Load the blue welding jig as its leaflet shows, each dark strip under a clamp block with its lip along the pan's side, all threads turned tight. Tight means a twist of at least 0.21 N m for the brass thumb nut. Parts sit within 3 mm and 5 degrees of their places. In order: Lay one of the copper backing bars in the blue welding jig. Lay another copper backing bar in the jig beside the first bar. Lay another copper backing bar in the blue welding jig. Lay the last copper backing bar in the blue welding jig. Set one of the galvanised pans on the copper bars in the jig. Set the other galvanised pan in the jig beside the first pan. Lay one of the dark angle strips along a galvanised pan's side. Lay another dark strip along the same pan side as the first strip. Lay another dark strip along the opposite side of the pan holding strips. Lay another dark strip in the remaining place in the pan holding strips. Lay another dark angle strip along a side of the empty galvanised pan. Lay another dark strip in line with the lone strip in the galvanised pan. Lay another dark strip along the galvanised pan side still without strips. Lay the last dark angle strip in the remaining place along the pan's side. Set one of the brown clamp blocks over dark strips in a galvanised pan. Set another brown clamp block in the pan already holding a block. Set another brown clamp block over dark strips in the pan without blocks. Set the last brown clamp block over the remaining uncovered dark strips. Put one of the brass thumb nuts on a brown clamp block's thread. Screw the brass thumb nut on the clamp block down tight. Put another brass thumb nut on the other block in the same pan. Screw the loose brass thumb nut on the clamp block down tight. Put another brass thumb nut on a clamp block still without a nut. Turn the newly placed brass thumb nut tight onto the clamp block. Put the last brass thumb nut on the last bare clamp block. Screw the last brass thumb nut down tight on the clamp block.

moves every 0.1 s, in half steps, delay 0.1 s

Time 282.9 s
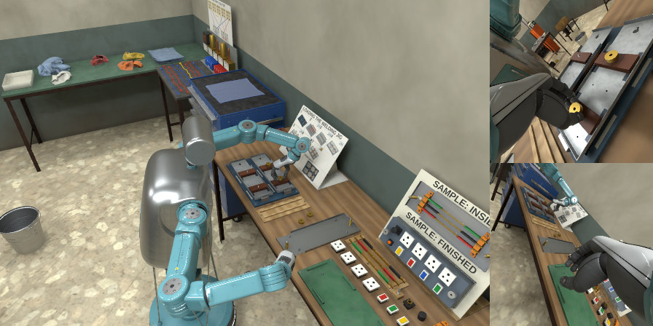C535 R523753445512597523542474587022t515529624i522565625m504565625e441728406 L533785617500600499600500493017t517471624i524438625m505438625e493726634

hold
hold
L500498498502496500500t499473489i498512496m500513494
L500496498502488500500t499488497i499505499m500506498
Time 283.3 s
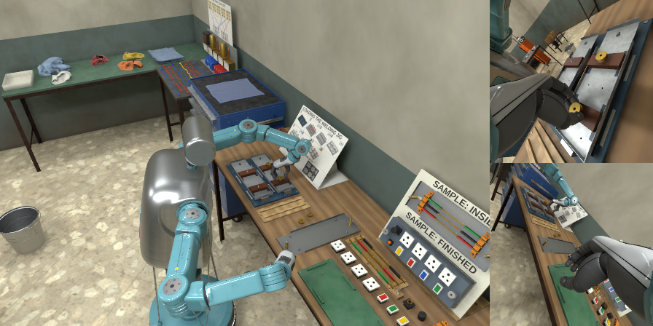C535 R523753445512597523542474587022t515529624i522565625m504565625e441728406 L533785617499600499599501489018t517471624i524438625m506438625e493726634

L500496500502476498500t500501500i500499500m499500500
L500498500502460498500t500501500m500499500
L500498500502428498500t500501500i500499500m500499500e486504527
L500500502502398500500t500501500i500498500m500498500
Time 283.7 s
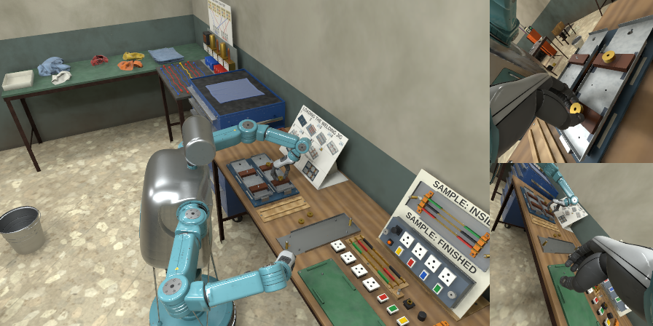C535 R523753444512597523542474587022t515529624i522565625m504565625e441728406 L533784617500600499599500512022t517473624i524436625m505437626e492727637

L501500504500384500500t500503500i500496500m500495500e457502568
L500500502500382500500t499504500i499495500m500495500
L500498502500380500500t499502500i499497500m501496500
L500498502500380500500e419492585
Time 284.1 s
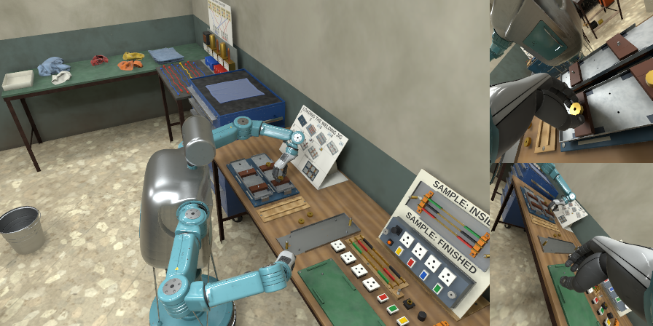C535 R523753444512597523542474587022t515529624i522565625m504565625e441729406 L533784617500600501559499581030t516477624i524431625m505432626e481728652

L498500502500382500500t499499500
L498500500498382498500e410480568
L498498500498388498500
L498498500500394498500
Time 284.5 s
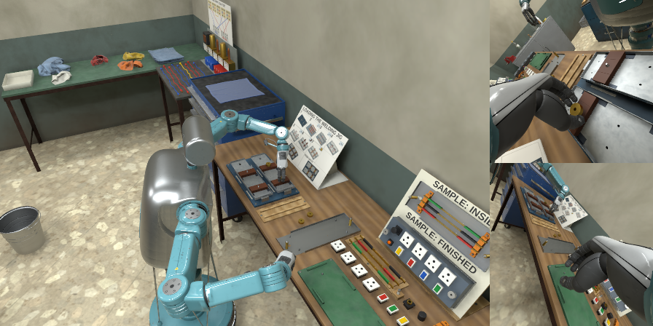C535 R523753444512597523542474587022t515529624i522565625m504565625e441729406 L533784617499600501477499597030t515476624i523431625m506431626e463724666

L500500500500406498500e447466523
L500500498498420498500
L498498498498430498500
Re500502500 L498500498500430500500e487496504
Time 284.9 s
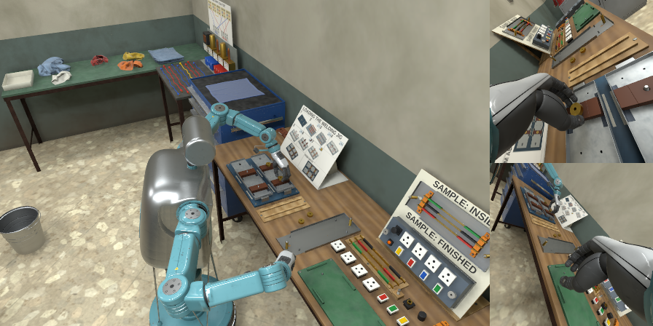C535 R523753444512597523542474587022t515529624i522565625m504565625e441728406 L533784617500600500423499564030t515476624i523431625m506431626e455718669

L500500498500428500500i500499500e495520505
L502500500500424500500e507534503
L502498502500418500500e520532497
L500500502500404500500
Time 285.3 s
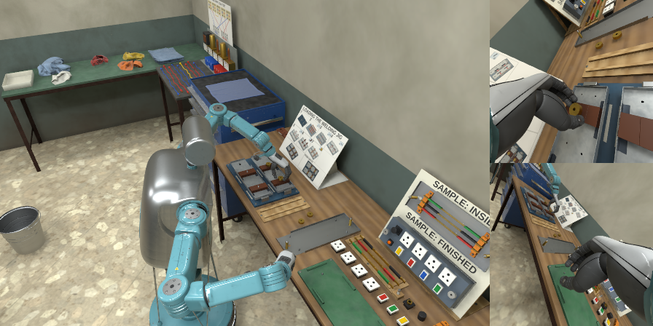C535 R523753444512597523542474587022t515529624i522565625m504565625e441729406 L533784617499600500401499516031t515476624i523430625m506431626e457723670

L502500500500392500500
L502500500502386500500
L500502500502384500500e592486432
L500502500502382500500e588484424
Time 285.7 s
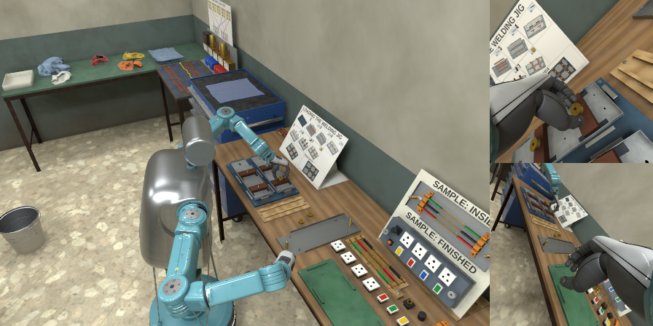C535 R523753444512597523542474587022t515529624i522565625m504565625e441729406 L533784617500600499418499442031t515476624i523430625m506431626e472723660

L500500500502384502500e580490421
L500502498502396502500e564478424
L500502498502416502500e545462433
L500498500502452502500
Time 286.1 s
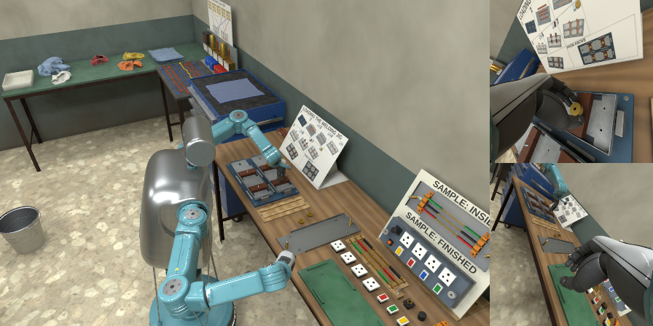C535 R523753444512597523542474587022t515529624i522565625m504565625e441729406 L533785617500600500483500401031t515476624i523430625m506431626e485718645

hold
L500500500500498500500
hold
L500500498t500499500m500501499
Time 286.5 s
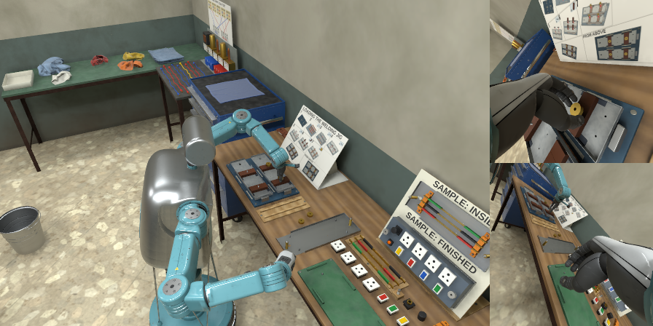C535 R523753445512597523542474587022t515529624i522565625m504565625e441729406 L533784617500600501497501400031t515476624i523430625m506431626e486717644

Lt500495500i500504500m500506499
Lt500495500m500505500
Lt500495500i500504500m500504500
Lt499500500i500504500m500499500
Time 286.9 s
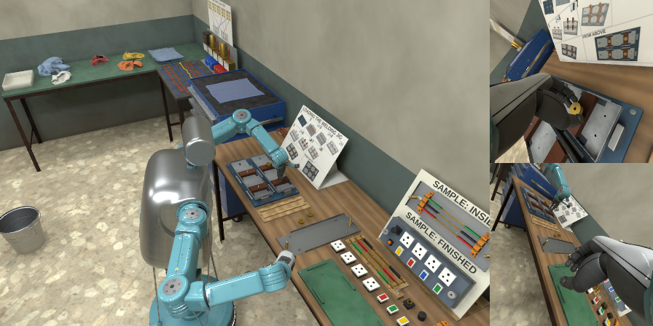C535 R523753444512597523542474587022t515529624i522565625m504565625e441729406 L533784617500600501497501400023t515473625i523433625m506435625e486717644

Lt500501500i500504500
Lt500498499i500499500m500501500
Lt501484496i499505499m500508498
Lt502475492i499510497m499512496
L500500502500528500500t502479493i499509497m499509496e488486512
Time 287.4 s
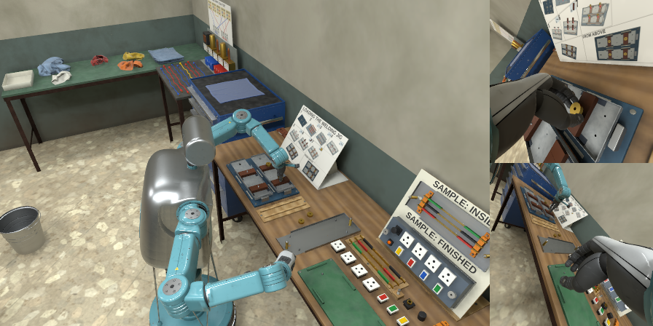C535 R523753444512597523542474587022t515529624i522565625m504565625e441729406 L533784617500600500497500400020t516471624i523435625m506436625e486717644

L500500502498572500500t502477492i499510496m500511495
L498500502498602500500
L500500502500612500500t502474490i498511496m500512495e433494570
L500500502500614500500t502471488i498512496m499514494
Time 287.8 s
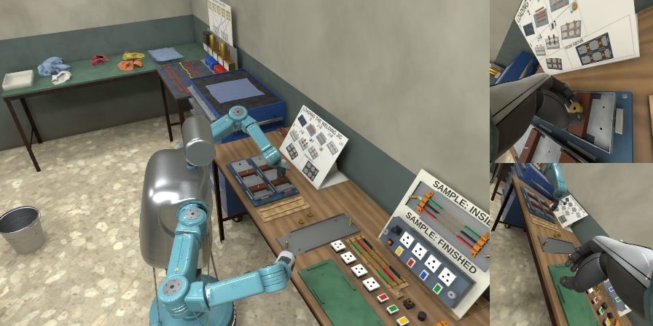C535 R523753444512597523542474587022t515529624i522565625m504565625e441729406 L533785617499600500446500416019t516470624i524436625m507436625e477714654

L500500500500614498500t502468487i498514496m499515494e416508569
L500500500498612498500t502469487
L500500500498610500500m499515493
Re500502500 L500500500500600500500e441512534
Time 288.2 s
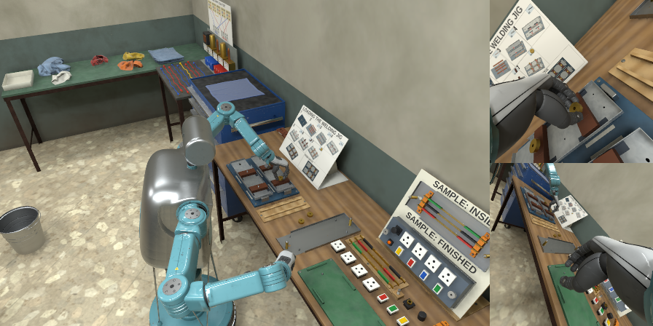C535 R523753445512597523542474587022t515529624i522565625m504565625e441729406 L533785617499600500402499481018t516469624i525437625m506436625e460717667

L500500500500586498500
L500500500498578498500
L500500500498574500500
L502500500500572500500e503528504
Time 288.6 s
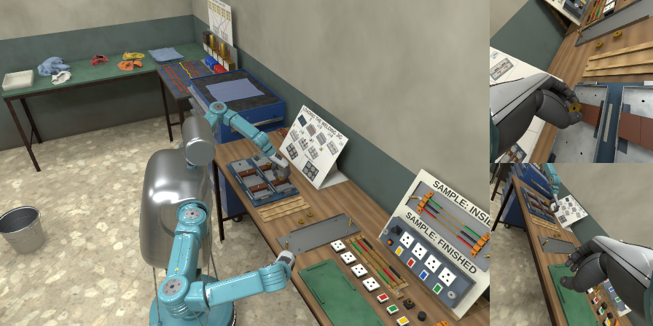C535 R523753444512597523542474587022t515529624i522565625m504565625e441729406 L533785617499600500409500542018t516469624i525437625m505436625e455719670

L502500500502572498500e511548502
L502500500500580498500e522556496
L500500500500592500500
L500500500500604500500
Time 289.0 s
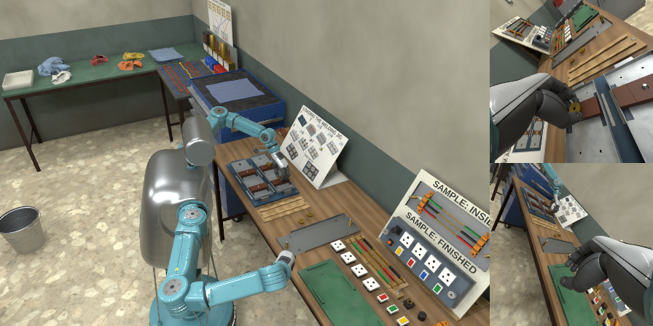C535 R523753445512597523542474587022t515529624i522565625m504565625e441729406 L533785617500600500445500584018t516469624i525437625m505436625e459728669

L502500498500612500500
L500500498500614500500
L500500498500614500500
L500500498502614502500e587496418
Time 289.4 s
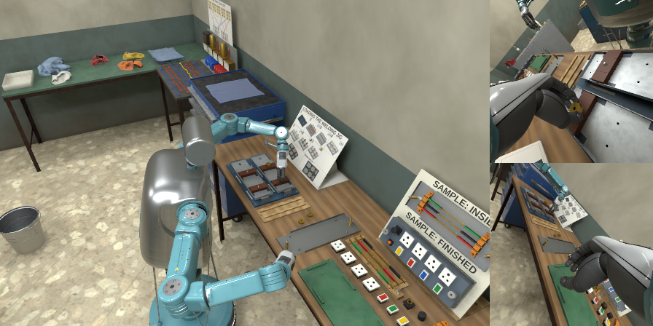C535 R523753445512597523542474587022t515529624i522565625m504565625e441729406 L533785618501600499521501598018t516469624i525437625m505436625e476732657

L500500498502616502500
L498500498504616499500e565490418
L498500498502614500500
L498500498504610501500e540476434
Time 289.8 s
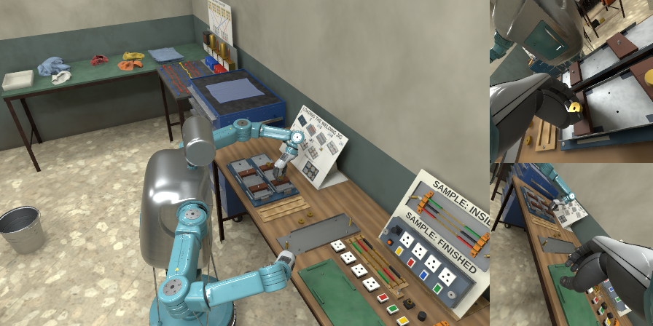C535 R523753444512597523542474587022t515529624i522565625m504565625e441729406 L533785617501600499586500551018t516469624i525437625m505436625e490731641

L498500498504598501500
L498500498504578501500t501469487i497514495e513474469
L496500501502544502500
hold
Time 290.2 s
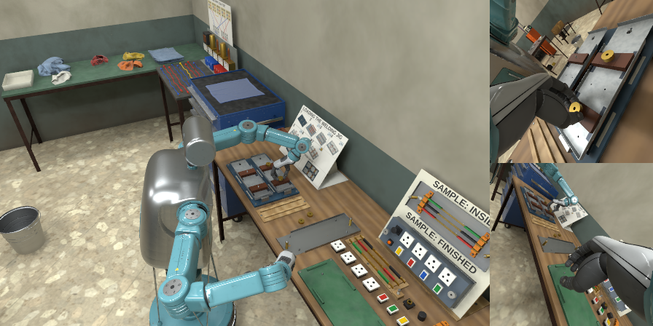C535 R523753444512597523542474587022t515529624i522565625m504565625e441729406 L533785617500600499600500491018t517469624i524437625m505437625e493726634

hold
hold
L498498500502496502500t500479493i498509497m500509497
L498496500502490502500t500495498i499502499m500502499
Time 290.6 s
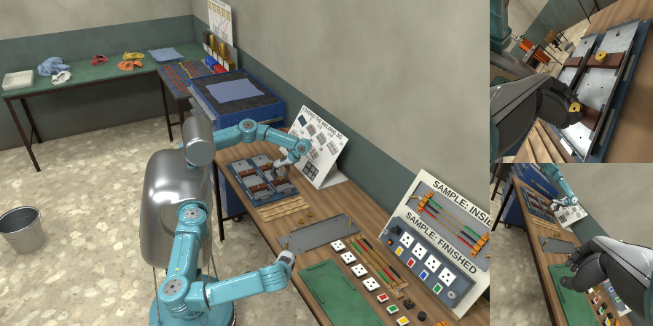C535 R523753444512597523542474587022t515529624i522565625m504565625e441729406 L533785617500600499599500490018t517470624i524437625m506436625e493726634

L496496501502476500500t500501500i500499500m500499500
L496498501502458500500t500501500i500499500
L498498500502428500500t501501500i500498500m500498500
L500500500502402502500t501501500i500497500m500498500e476504541
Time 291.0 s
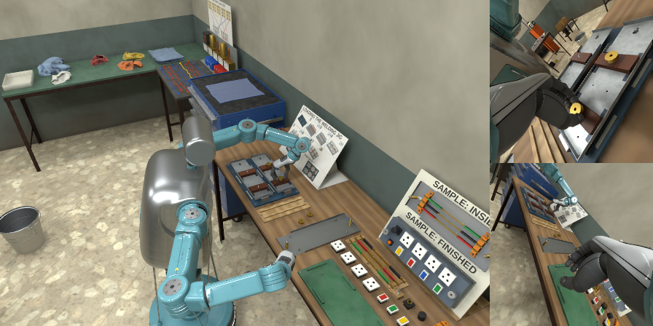C535 R523753444512597523542474587022t515529624i522565625m504565625e441729406 L533784617500600500598500521023t516473625i524435625m506435625e492728637

L500500502500388502500t500504500i500495500m500496500
L500498502500384500500i500496500
L498498502500384500500i500498500m501498500e428498587
L498498502500384500500t499500500
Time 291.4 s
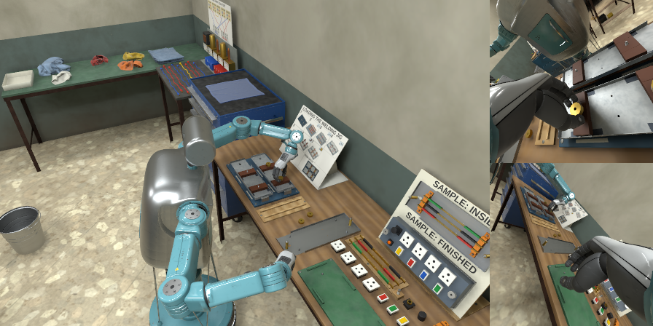C535 R523753445512597523542474587022t515529624i522565625m504565625e441729406 L533784617500600501551499586031t516477624i524430625m506431625e481728652

L498500500500384500500e412486578
L498500500498384498500m500499500
L498498500498390498500
L500500500498396498500e428478541
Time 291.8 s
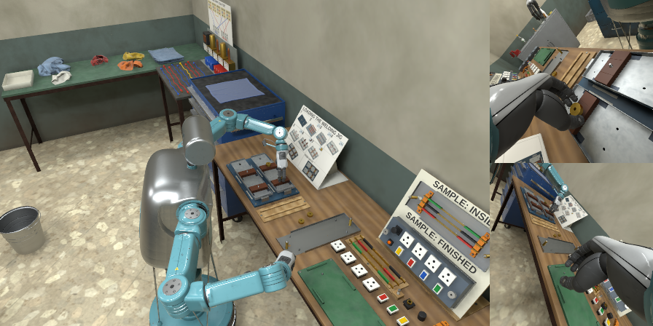C535 R523753444512597523542474587022t515529624i522565625m504565625e441729406 L533784617499600501471499596031t515476625i524430625m506430625e464725666

L500500498500408498500e449464523
L498498498500420498500
L498498498498428500500
L498502498498430500500
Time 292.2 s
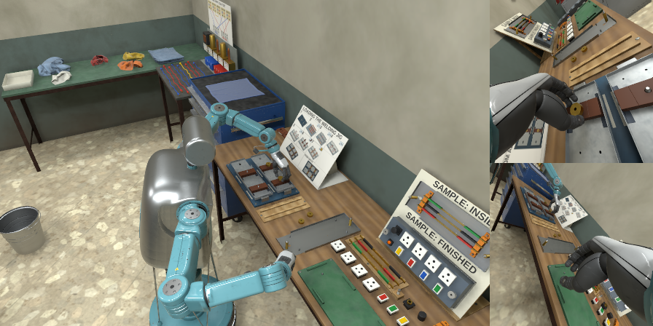C535 R523753444512597523542474587022t515529624i522565625m504565625e441729406 L533784617500600501421500561031t515476625i524430625m506430625e455718669

Re500502500 L500502498500430500500e494508503
L500500498500428500500e503530504
L502500502500422500500e513540502
L502498502500408500500
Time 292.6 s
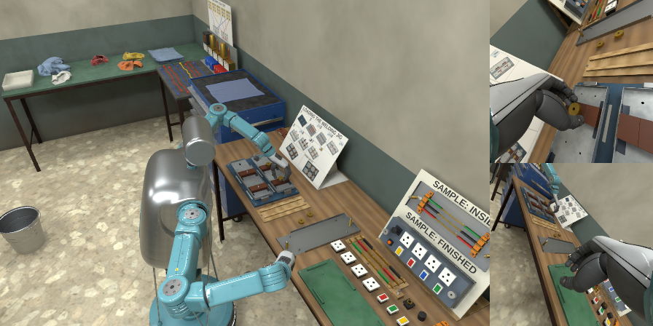C535 R523753444512597523542474587022t515529624i522565625m504565625e441729406 L532785617499600500401499514031t515476625i524430625m506430625e456722670

L502500500500394500500
L502500500502386500500
L502500500502384500500e589488438
L500502500502384500500e589482426
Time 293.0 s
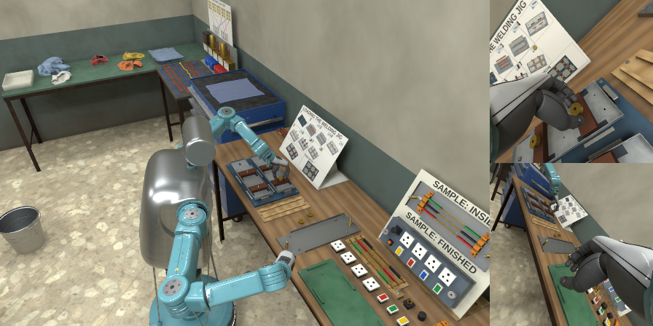C535 R523753444512597523542474587022t515529624i522565625m504565625e441729406 L533785617500600499421499439031t515476625i524430625m506430625e471723661

L500502500502386500500
L500502500502398502500e565488430
L500502498501418504500e548470437
L500498500502454502500
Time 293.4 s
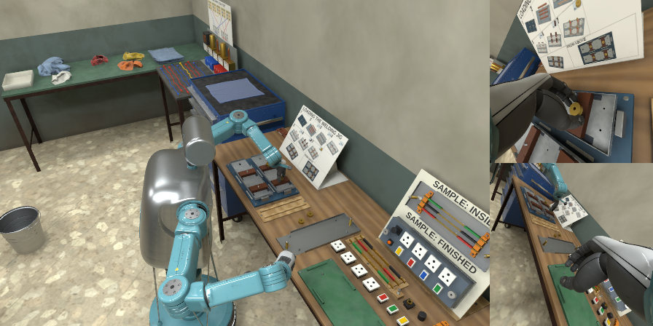C535 R523753444512597523542474587022t515529624i522565625m504565625e441729406 L533785617500600500481500402031t515476625i524430625m506430625e484719647

L498498500502484500500
hold
hold
Lt500499500
Lt500494500i500504500m500504500
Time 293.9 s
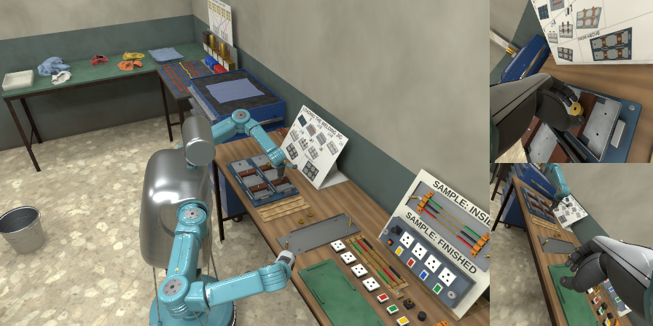C535 R523753444512597523542474587022t515529624i522565625m504565625e441729406 L533785617500600500488500401031t515476625i524430625m506430625e485718646

hold
Lt500495500i500504500m500504500
Lt500500499i500504500m500504500
Li500504500m500504500
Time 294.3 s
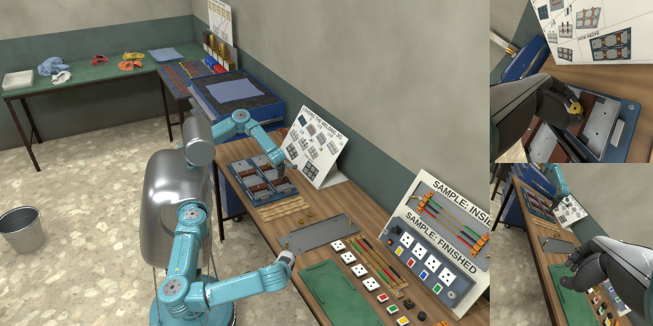C535 R523753444512597523542474587022t515529624i522565625m504565625e441729406 L533785617500600500488500401023t515473625i524435625m506435625e485718645

Lt500501500i499500500m500505500
Lt501491498i499503499m500502499
Lt502478494i498508497m500507497
Lt503469489i498513496m499511495
Lt503471489m499512494
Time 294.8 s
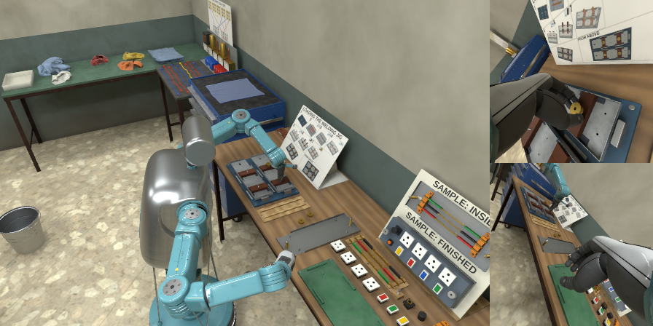C535 R523753444512597523542474587022t515529624i522565625m504565625e441729406 L533785617500600500488500401020t515471624i524436625m506437625e485718645

L500500502500530500500t504471489i498514495m499513494e486488515
L502500502500578500500t504469487i498517494m500514493
L502500502498610500500m500513494e436490568
L502500500498620500500
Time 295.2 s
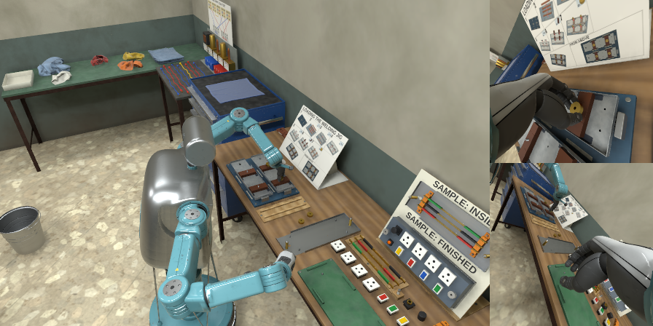C535 R523753444512597523542474587022t515529624i522565625m504565625e441729406 L533785617500600501454500411017t514470624i524437625m506438624e478716653

L502500498498622500500t505469487e412504576
L502500498500622498500
L500498498500614498500
L499498496498600500500e439502535
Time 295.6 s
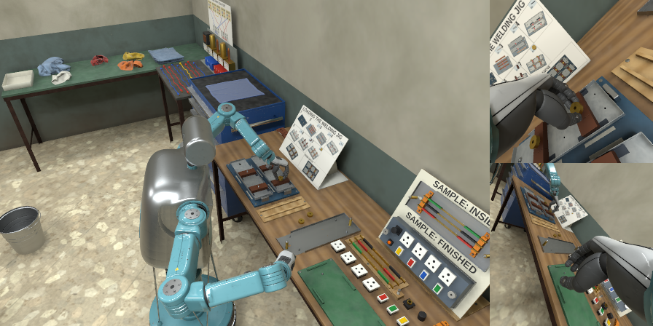C535 R523753445512597523542474587022t515529624i522565625m504565625e441729406 L533785618500600501403500478017t513469624i525437625m506438624e460719667

L499500496498590500500
L499500496498582500500
L497500496498576500500t507469487
L499498496500572500500
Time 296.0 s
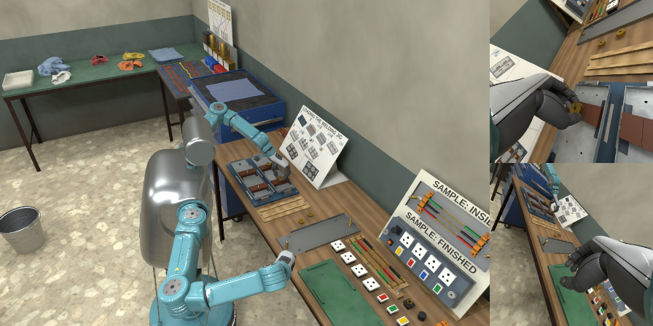C535 R523753445512597523542474587022t515529624i522565625m504565625e441729406 L533785618500600501408500540017t513469624i525437625m506438624e455719670

L499498496500574500500e514542500
L497498496500580500500e526562496
L497500496498586502500e534560488
L497500496500596502500
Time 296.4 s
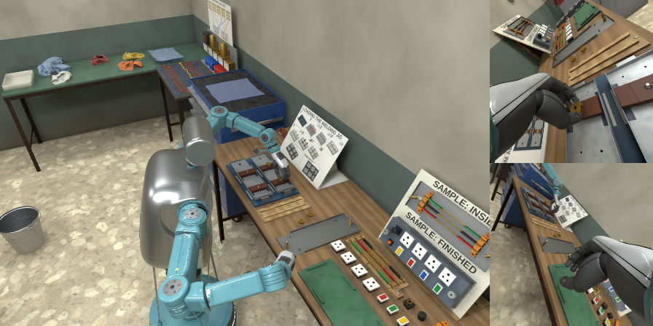C535 R523753445512597523542474587022t515529624i522565625m504565625e441729406 L533785618501600501443500582017t514469624i525436625m506438624e459729669

L495500497500610502500
L495500497500620502500
L496500499500624502500e591508426
L494500499500624502500e589492416
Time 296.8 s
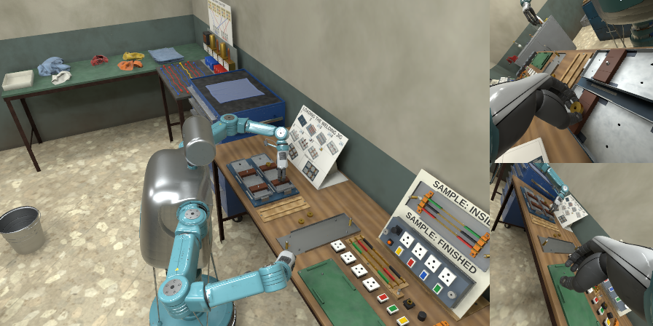C535 R523753444512597523543474587022t515529624i522565625m504565625e441729406 L534785617501600500519500598017t514469624i525436625m506438624e476733657

L494500501502622502500
L496500501502622502500
L496500501504622501500e551480420
L496500503504614499500e534468439
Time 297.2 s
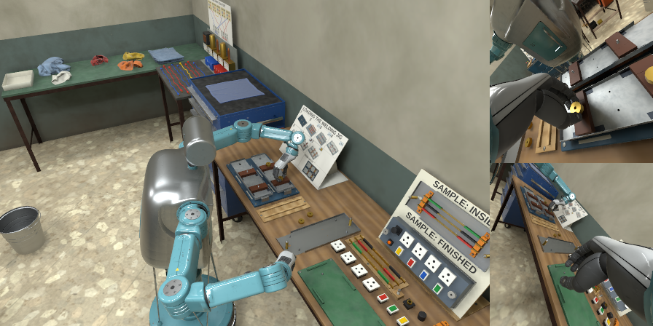C535 R523753444512597523542474587022t515529624i522565625m504565625e441729406 L533785617501600498588500548017t514470624i525437625m506439624e491731640

L497500505504598499500t507469487i496517494e520468460
L497500505504568501500
L499500504504532501500
hold
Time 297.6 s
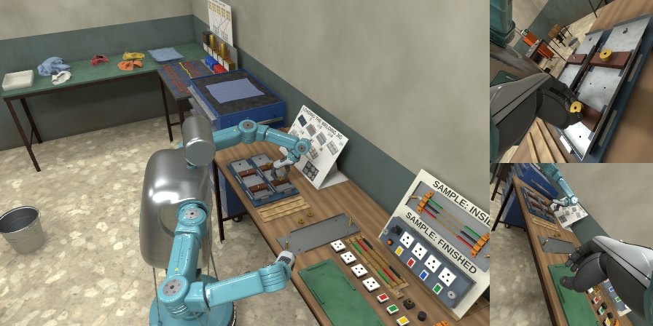C535 R523753444512597523542474587022t515529624i522565625m504565625e441729406 L533785616500600499599500489017t517470624i523436625m506440624e493727634

L499500506
hold
L499500506502498500500t502477492i499513496m500507497
L499498506502494500500t500493498i500504499m500502499
L499496506502486500500t500501500i500499500m500499500
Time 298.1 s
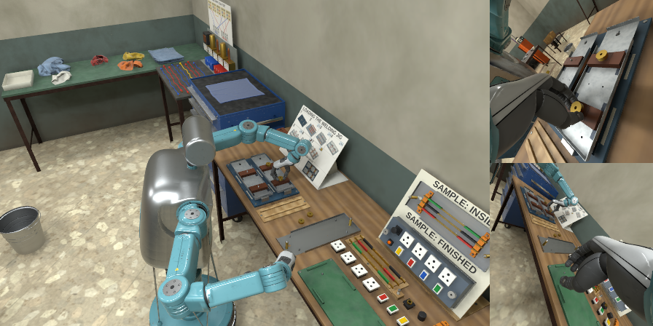C535 R523753444512597523542474587022t515529624i522565625m504565625e441729406 L533785616500600499599500488018t517470624i523436625m506439624e493727634

L499496506502472500500t500501500i499498500m500499500
L499498504502454500500t501501500i499498500m500498500e494500513
L501500504502424500500t501501500i500497500m500498500
L501500504500398500500t501503500i500496500m500495500e474502547
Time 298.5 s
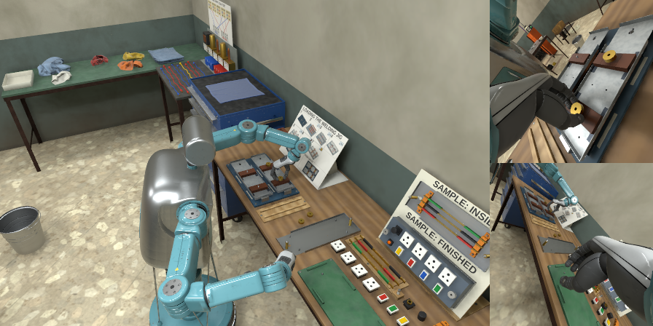C535 R523753444512597523542474587022t515529624i522565625m504565625e441729406 L533785617500600500599500513024t516474625i522434625m506437625e492728637

L499500504500386502500i501498500m500494500
L500498502500384502500t499502500i501499500m500495500
L500498500500382500500e431498585
L500498500500382500500m500500501
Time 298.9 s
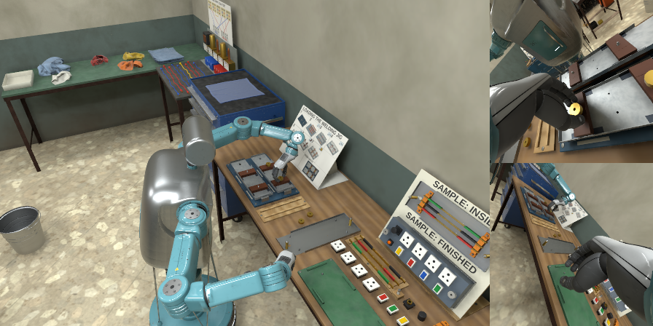C535 R523753444512597523542474587022t515529624i522565625m504565625e441729406 L533785617500600500559499581031t516476625i523431625m506430625e481728652

L498498500498382500500t499500500e414486578
L498498500498384500500
L498498500498390500500
L500500500498396500500e429472538
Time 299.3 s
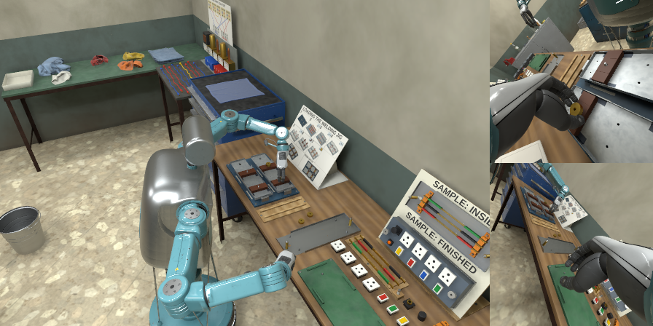C535 R523753444512597523542474587022t515529624i522565625m504565625e441729406 L533785617500600501480499598031t515477625i524431625m506431626e464725666

L500500500498406498500
L500498498500420498500
L498498498500428500500
L498500498498430500500
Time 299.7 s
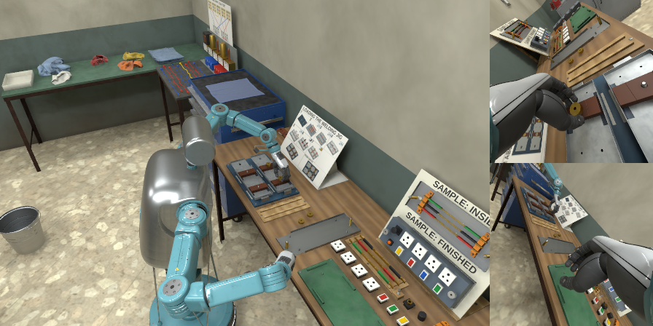C535 R523753444512597523542474587022t515529624i522565625m504565625e441729406 L533785617500600501425499567031t515477625i524431625m506431626e456718669

L498500498498428500500e496492501
Re500498500 L500500498500426500500
L502500500500420500500
L502498500500408498500
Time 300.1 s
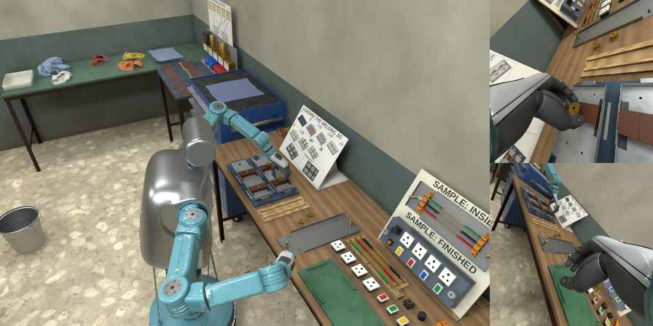C535 R523753445512597523542474587022t515529624i522565625m504565625e441729406 L533785617499600501402499520031t515477625i524431625m506431626e457716668

L502500500500396498500
L504500499500390500500
L502502500500386500500e586486435
L500502500502384502500
